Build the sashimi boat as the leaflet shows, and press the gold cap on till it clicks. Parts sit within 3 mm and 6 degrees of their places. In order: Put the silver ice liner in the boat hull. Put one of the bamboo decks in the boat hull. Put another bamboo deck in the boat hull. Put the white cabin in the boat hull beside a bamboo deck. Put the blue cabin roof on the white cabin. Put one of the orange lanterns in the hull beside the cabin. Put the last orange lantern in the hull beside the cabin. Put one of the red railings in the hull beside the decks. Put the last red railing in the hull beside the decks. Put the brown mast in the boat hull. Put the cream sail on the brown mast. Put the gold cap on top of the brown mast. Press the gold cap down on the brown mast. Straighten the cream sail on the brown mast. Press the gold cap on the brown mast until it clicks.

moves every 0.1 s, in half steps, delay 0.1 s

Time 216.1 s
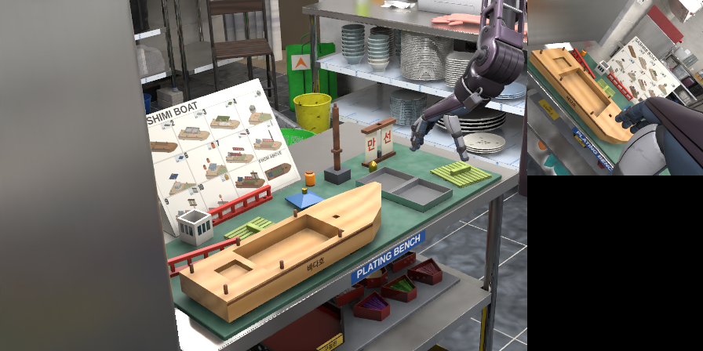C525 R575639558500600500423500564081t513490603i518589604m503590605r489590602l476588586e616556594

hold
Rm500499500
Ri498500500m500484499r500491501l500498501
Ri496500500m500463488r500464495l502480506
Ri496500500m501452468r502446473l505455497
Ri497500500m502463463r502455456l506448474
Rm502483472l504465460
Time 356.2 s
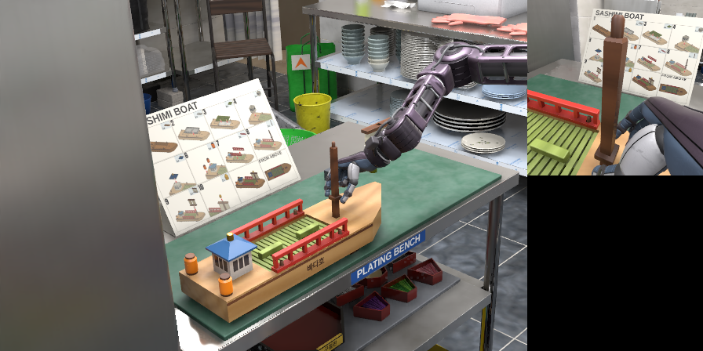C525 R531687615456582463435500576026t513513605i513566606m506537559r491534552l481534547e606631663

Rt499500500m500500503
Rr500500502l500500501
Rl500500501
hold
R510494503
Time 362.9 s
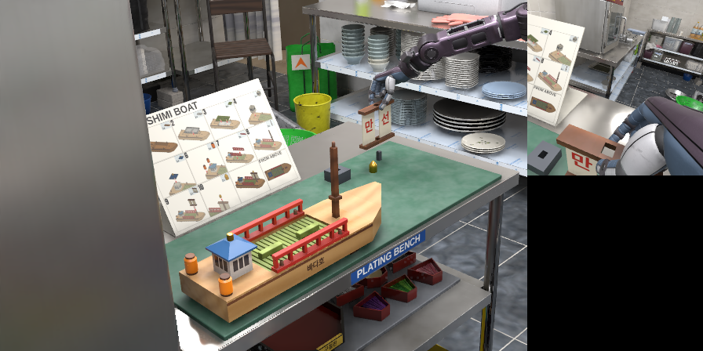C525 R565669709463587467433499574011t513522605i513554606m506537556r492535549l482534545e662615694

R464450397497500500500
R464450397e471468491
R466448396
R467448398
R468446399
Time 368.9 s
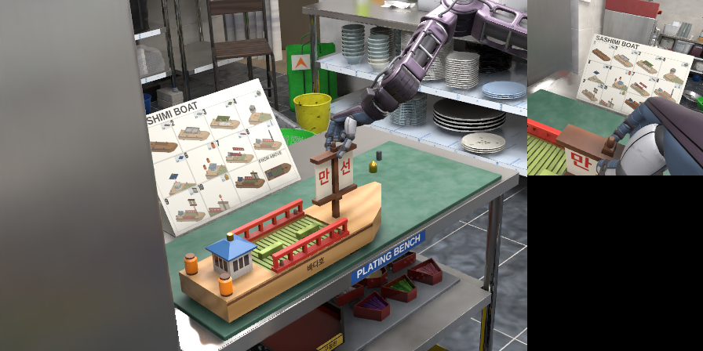C525 R531660615461586468435499576011t512522605i513554606m506537556r492535549l482534545e606599658

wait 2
Rt500506499i501493498
Rt500502500i500498500
R500500497t500499500i500501500
Rt500497500i500503500
Rt500495500i500505500
Rt500489499i500512499m500499502r500500502l500499502
Rt500494500i500509500m500498503l500498502
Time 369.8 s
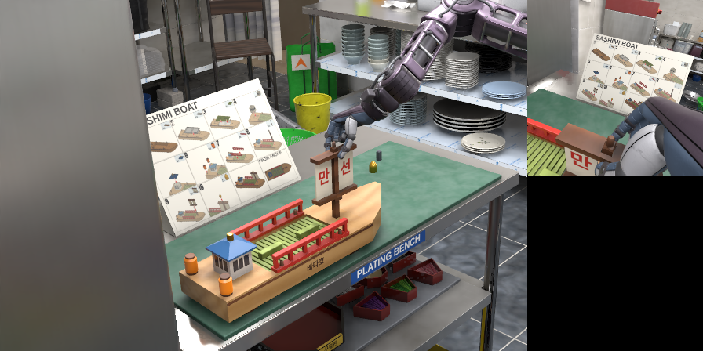C525 R531661615461586468436499576017t512518605i513558606m506537556r492535549l482534545e606600658

Rm499500505r500498503l501498503
Ri500501500m499501505r500498503
Rr500499504
Rl500500501
Rt501501500
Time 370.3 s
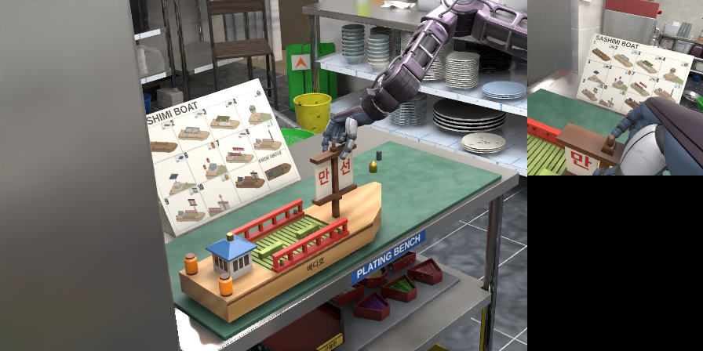C525 R531661615461586468436499576026t512513605i513566606m505537562r492534555l482532548e606600658

R500496497
R500478497l500501501
R502456499
R506432508
R511426519500502503500l500500501e532456516
R521458549498506504500e540474537
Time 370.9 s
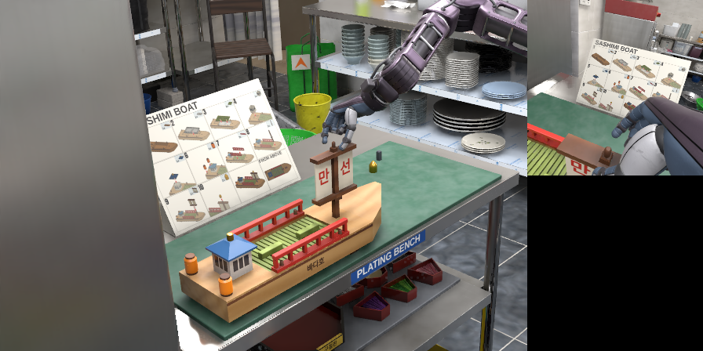C525 R531654615461586468436499576025t513513605i513566606m505537562r492534555l482533549e608596658

R531502576496508505500e547502557
R536540593495508506500e551530572
R536552595493510508500e552540571
R536554593493510508500e556544568
R538554591495512506500e556548563
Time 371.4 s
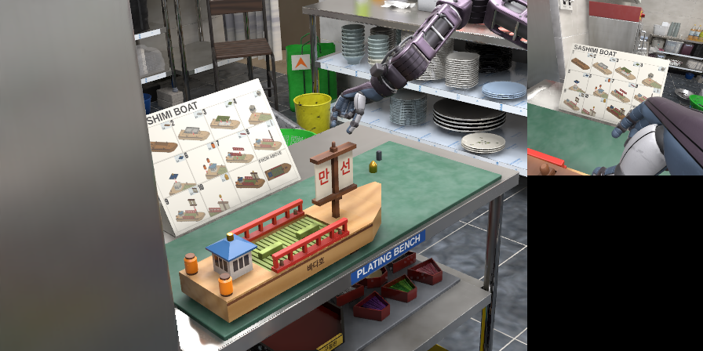C525 R538653633455583468440499580025t513513605i513566606m505537562r492534555l482532550e619597671

R537554590496512508500e561548559
R537554590494512509500e563564555
R537554590494512509500e568574552
R538554591494512509500e574568547
R537554590494512509500e568554534
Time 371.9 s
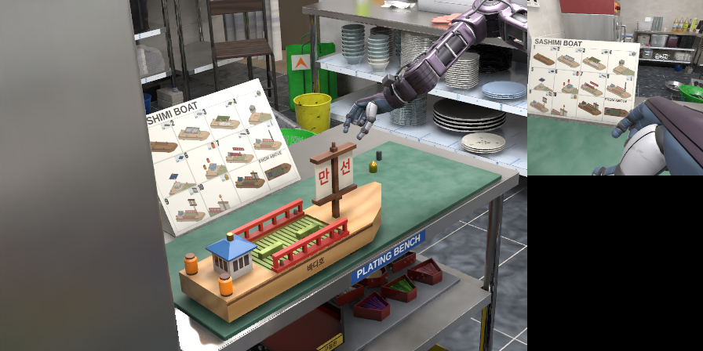C525 R547668658446578468449499586025t513513605i513566606m505537562r492534555l482532550e638614687

R537554590494512509500e565546527
R537554590494512509500
R536554593496512511500
R535552591497512510500
R535554591497512510500
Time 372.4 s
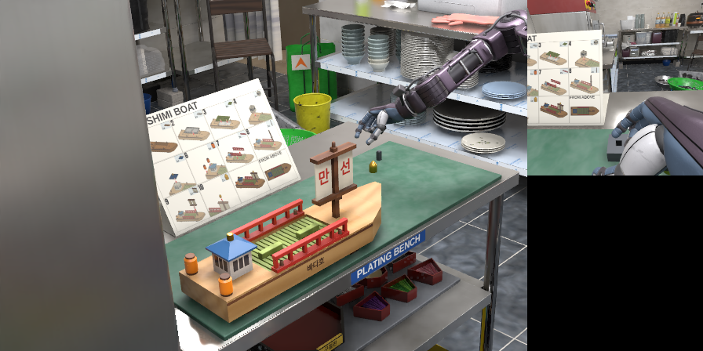C525 R555680678437572470457500590025t513513605i513566606m505537562r492534555l482532550e650623692

R535556588496512508500
R533558582498510507500e544556500
R527558567498508507500e536560495
R522556551499506506500e527560493
R513550530e516552491
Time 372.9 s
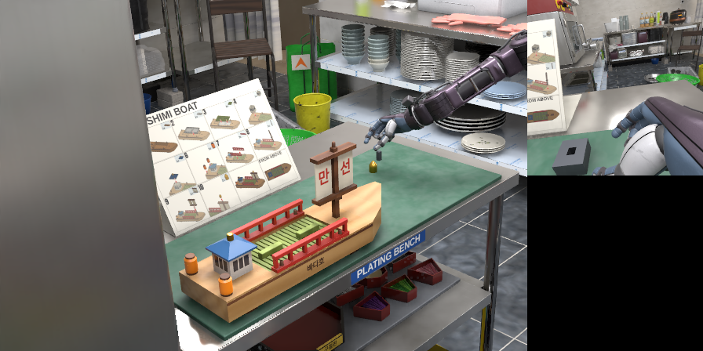C525 R562694699431567474465500594025t513513605i513566606m505537562r492534555l482532550e661635693

R507542517e510544490
R502526503498502501500
hold
R500500497
hold
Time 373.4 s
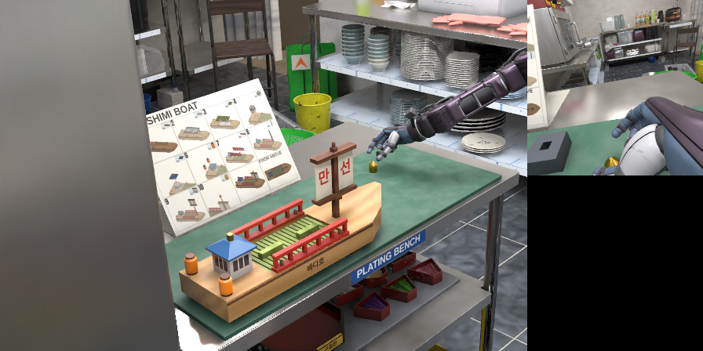C525 R564702704429566475467500594025t513513605i513566606m505537562r492534555l482532550e663644691

hold
hold
R499498498
hold
R498498497
R499498498
R499498498
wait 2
R500516497i500499500
R500532497e500532490
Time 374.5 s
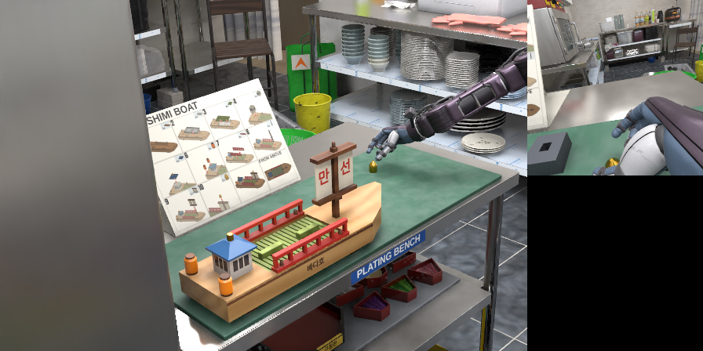C525 R564702704429566475467500594025t513513605i513566606m505537562r492534555l482532550e663644691

R500540497e502542486
R499534498e502538486
R500526500
R500520497
R500512497
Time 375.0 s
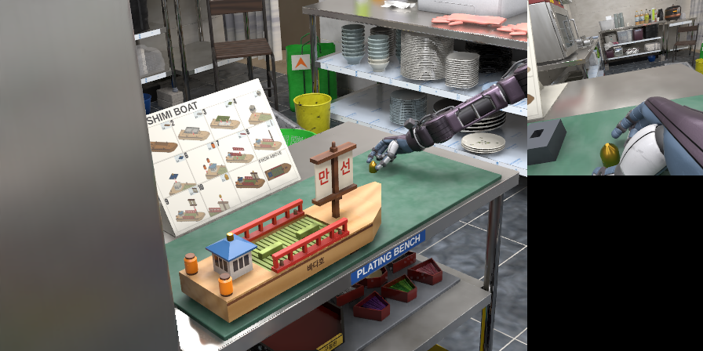C525 R564710704429566474466500594025t513513605i513565606m505537562r492534555l482532550e662652688

hold
hold
hold
Rt500505500i500494500
hold
Rt500505500i500494500
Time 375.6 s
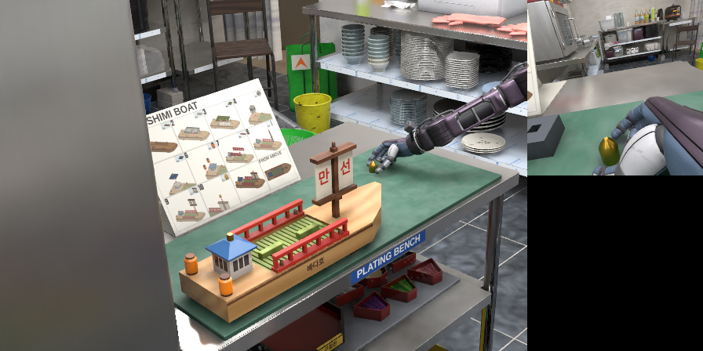C525 R564712704429566475467500594020t513517605i513561606m505537562r492534555l482532550e662653688

Rt500505500i500494500
Rt500505500i500494500
Rt500505500i500494500
Rt499505500i500494500
Rt500505500i501493500
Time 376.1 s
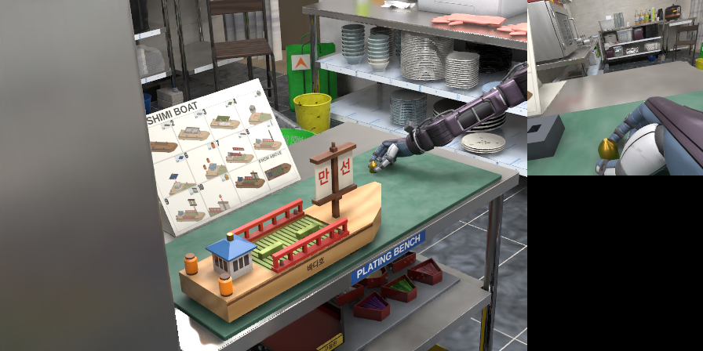C525 R564712704429566475467500594011t513522605i513554606m505537562r492534555l482532550e662653688

Rt500504499i501495499
Rt501508498i501491497m500500498r500500498l500501498
Rt501508497m500500497l501500498
Rt501512497i501489497r500500497
Rt501511497m500500497l501500498
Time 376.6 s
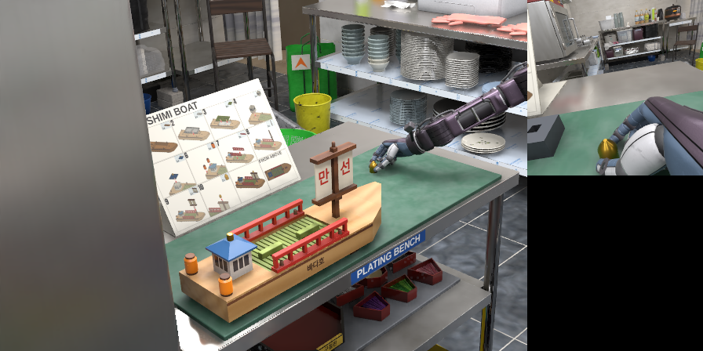C525 R564712704429566475467500594009t513523605i513552606m505537560r492534553l482533548e662653688

Rr500500498
hold
R502494499t501510498m500500497r500500498l500500498
R500476497
R498456494
R489440471m500500498r500501498l500501499
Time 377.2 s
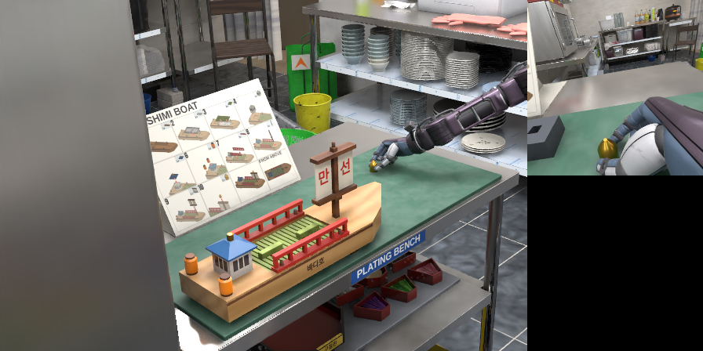C525 R564710704429566475467500594009t513523605i513552606m505537556r492534551l482533546e663652688

R478436444
R468436419502496499500e483474507
R464440407502494499500e472482503
R460440403501488502500e468486501
R462440404500482500500e468484501
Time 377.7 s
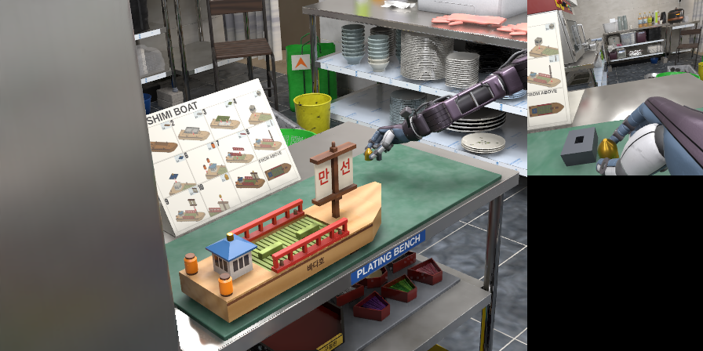C525 R558695688430566474465500594009t513523605i513552606m505537554r492534549l482534545e659645690

R464436407500476500500r499501499l500501499e467476502
R465432409500472500500e464470502
R466432411500470500500e463468500
R466430413500470500500e462468499
R467428415500470500500e460466497
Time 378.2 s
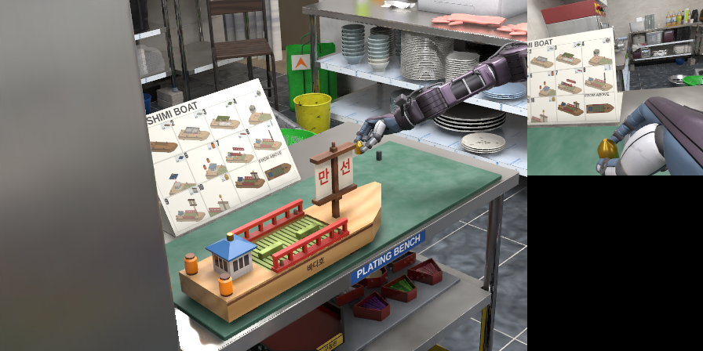C525 R550681668436566461448500586009t513523605i513552606m505537554r491535548l482535544e652640690

R468428417500468500500e456458495
R468430417501468502500e455454493
R466430413501468502500
R466434411500470500500
R468434409500470500500
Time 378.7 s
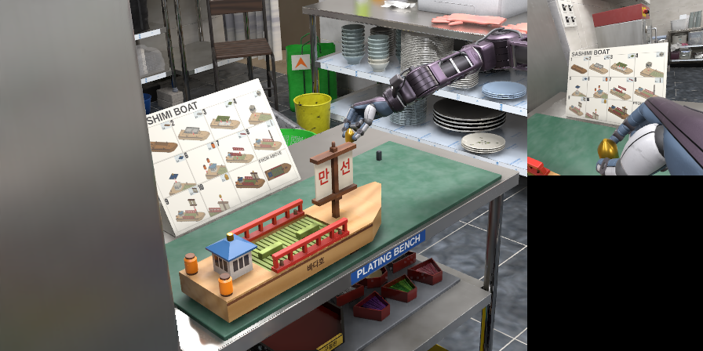C525 R542664648447566447428499569009t513523605i513552606m505537554r491535548l482535544e641630689

R468438407500470500500
R468442407500472500500
R469448408500476500500e442460466
R473454416500480500500e445460463
R479470431500486500500e457476469
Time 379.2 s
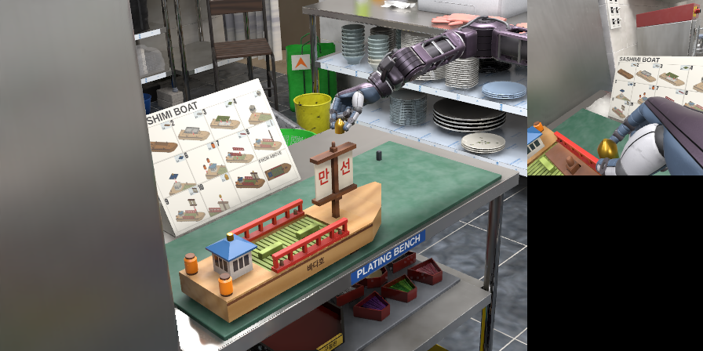C525 R535650626462566436414499550009t513523605i513552606m505537554r491535548l482535544e626621682

R484488447498490501500e471488477
R490510470498494501500e483504487
R497522485e495514496
R501518494e496514498
R502508499e501508502
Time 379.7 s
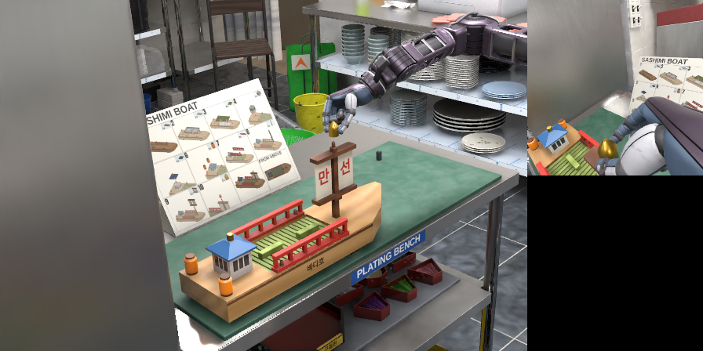C525 R531648615467566432410499543009t513523605i513552606m505537554r491535548l482535544e619618677

hold
hold
R500500497
hold
hold
R501500494
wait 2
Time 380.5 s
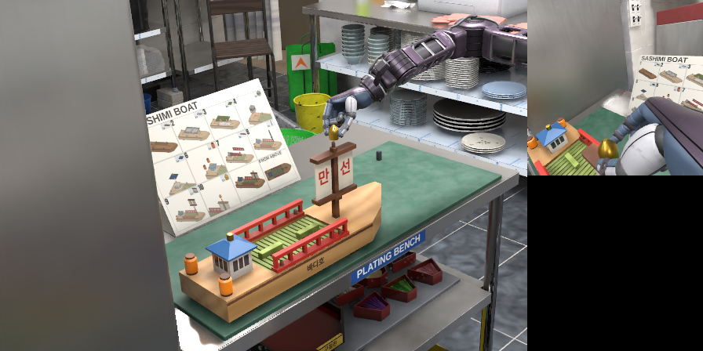C525 R531649615467566432410499543009t513523605i513552606m505537554r491535548l482535544e619620677

hold
hold
R500502500501500502500
R498504501
R499506498
R500506497
